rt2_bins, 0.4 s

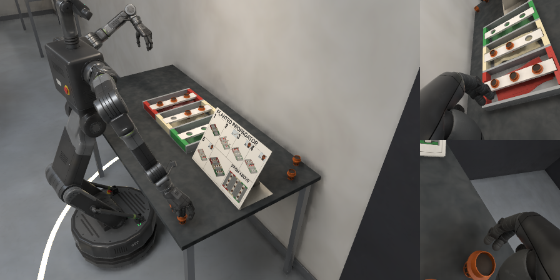R 25 -744 53, 0 0 -100, 38 -93 0, 52, tips 15 13 125, 24 81 126, 6 80 125, -10 41 66, -21 39 59. L 521 295 334, -1 0 -100, -20 98 0, 72, tips 15 -3 124, 24 -90 126, 6 -90 125, -10 -40 66, -21 -39 60. Base. Camera -545 -1579 1157, 53 61 -59, 76 -65 1

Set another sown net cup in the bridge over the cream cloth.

0 128 128 123 128 128 128 117 128 128 128 128 128 128 128 128 128 128 128 128 128 128 128 128 128 128 128 128 128 65 128 128 128 128 128 128 128 128 128 128 128 128 128 128 128 128 128 128
